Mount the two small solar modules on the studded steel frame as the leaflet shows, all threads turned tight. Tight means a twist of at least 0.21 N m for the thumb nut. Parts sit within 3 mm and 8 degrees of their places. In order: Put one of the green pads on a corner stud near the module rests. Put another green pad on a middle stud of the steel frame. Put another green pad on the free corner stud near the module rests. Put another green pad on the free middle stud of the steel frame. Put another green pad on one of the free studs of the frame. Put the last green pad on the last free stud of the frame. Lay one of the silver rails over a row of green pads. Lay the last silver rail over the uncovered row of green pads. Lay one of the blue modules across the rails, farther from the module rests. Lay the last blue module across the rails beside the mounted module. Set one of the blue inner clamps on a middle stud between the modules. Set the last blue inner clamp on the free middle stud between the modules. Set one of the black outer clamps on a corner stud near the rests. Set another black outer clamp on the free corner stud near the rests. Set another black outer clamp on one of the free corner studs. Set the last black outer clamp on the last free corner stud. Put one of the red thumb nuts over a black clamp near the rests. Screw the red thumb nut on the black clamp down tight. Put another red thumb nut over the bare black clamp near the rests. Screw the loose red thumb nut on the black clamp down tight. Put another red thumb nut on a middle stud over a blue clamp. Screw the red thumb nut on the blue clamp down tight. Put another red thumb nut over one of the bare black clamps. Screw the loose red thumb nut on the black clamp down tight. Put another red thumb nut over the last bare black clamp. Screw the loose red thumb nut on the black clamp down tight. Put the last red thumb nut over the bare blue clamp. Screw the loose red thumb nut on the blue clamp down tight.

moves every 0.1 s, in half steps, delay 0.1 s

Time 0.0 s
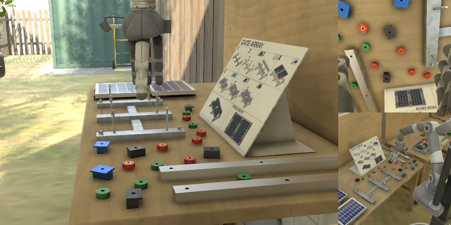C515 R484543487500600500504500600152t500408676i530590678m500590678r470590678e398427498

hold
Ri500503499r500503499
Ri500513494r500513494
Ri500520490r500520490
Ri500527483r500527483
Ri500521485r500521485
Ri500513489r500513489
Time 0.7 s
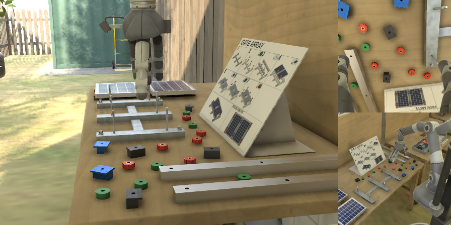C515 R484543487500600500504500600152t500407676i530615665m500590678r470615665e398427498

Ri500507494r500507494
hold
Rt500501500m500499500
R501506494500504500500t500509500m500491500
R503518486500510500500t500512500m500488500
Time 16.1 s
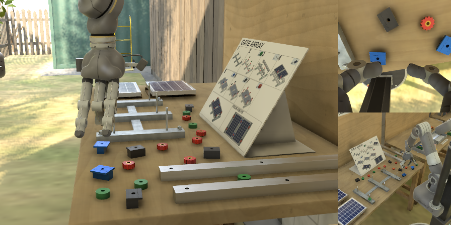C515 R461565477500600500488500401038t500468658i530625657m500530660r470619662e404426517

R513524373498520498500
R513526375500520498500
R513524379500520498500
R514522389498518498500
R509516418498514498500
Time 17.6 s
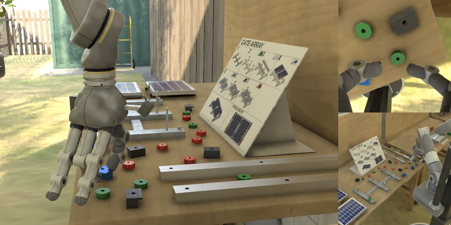C515 R466578428500600500462500408038t500468658i530625657m500530660r470619662e418449490

R496544498
R498528500
R500512500
hold
Rt500505500m500496500
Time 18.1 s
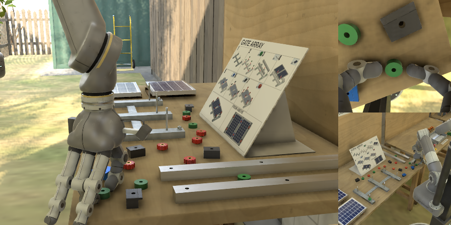C515 R465587427500600500462500408038t500468658i530625657m500529660r470619662e421454487

R500502502m500495500
Rt500505500
Rm500496500
Rt500502500m500496500
Rt500502500m500496500
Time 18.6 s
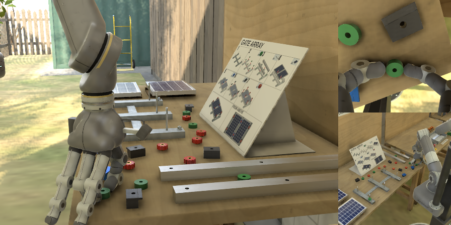C515 R465588427500600500462500408027t500473658i530625657m500524660r470619662e421454488

Rt500503500
Rt500504500
Rt500500499i500499501r500505496
Ri500496503m500498499r500502498
Rt500500499i500494505m500496499r500499500
Rt500501500i500495504r500498502
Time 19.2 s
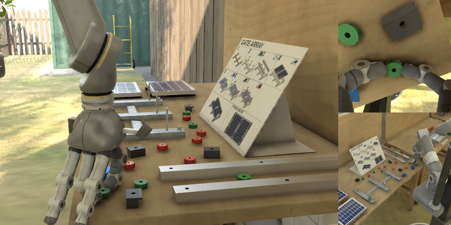C515 R465588427500600500462500408023t500474657i530622660m500521659r470619662e421454487

Ri500493506
hold
hold
R500494500t500502500i500501499r500501499
R500484500
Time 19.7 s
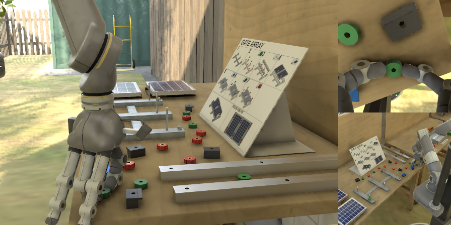C515 R465588427500600500462500408023t500474657i530614666m500520660r470616664e421454487

R500464500
R499448510
R497442546
R493442584e472434557
R490450610
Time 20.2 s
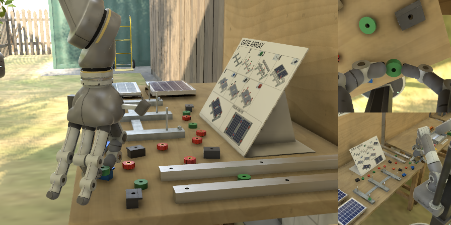C515 R465576434500600500462500408022t500475658i530614666m500520660r470614666e417447493

R489460620
R491464622
R491466622
R489470622
R489474624
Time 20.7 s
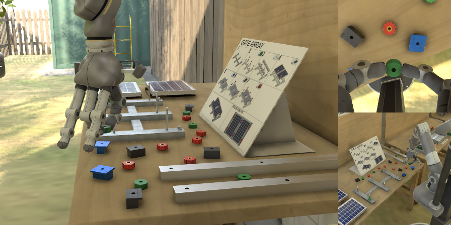C515 R462565467501600499462500408022t500475658i530614666m500520660r470614666e408430513

R491478626
R491482624
R489488624
R489492626
R491494626
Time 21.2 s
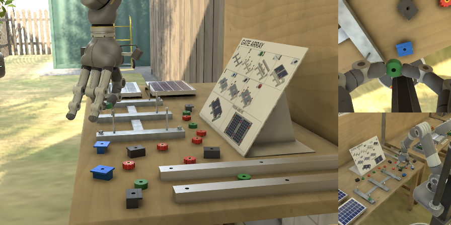C515 R459560501500600499462500408022t500475658i530614666m500520660r470614666e396421530

R491496626
R491498626
R489502626
R489504626
R489504622
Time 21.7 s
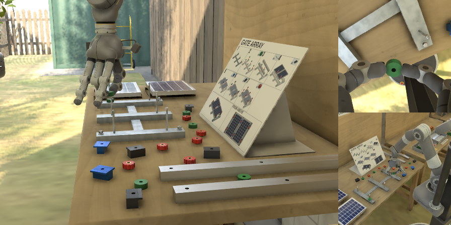C515 R456559536500600499462499408022t500475658i530614666m500520660r470614666e389418543

R492504618
R493506608
R492506580
R495502550
R498500520
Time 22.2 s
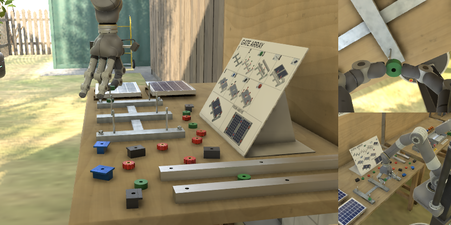C515 R453561564500600499462499408022t500475658i530613666m500520660r470614666e385420555

R500500504
hold
hold
hold
R500514498
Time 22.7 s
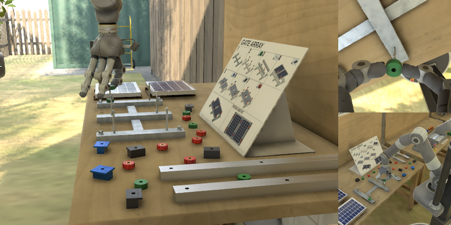C515 R453561566500600500462500408022t500475658i530613666m500520660r470614666e385420556

R500526496
R500528498
R500526500
R498532500
R500540498
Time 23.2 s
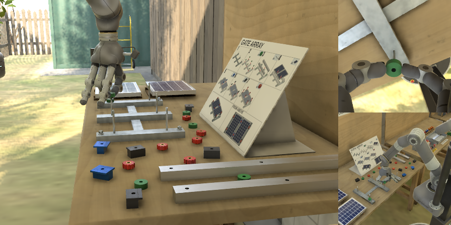C515 R453568565500600500462500408022t500475658i530613666m500520660r470614666e389423558

R502550498
R500556500
R500550500
R500538500
R500520500
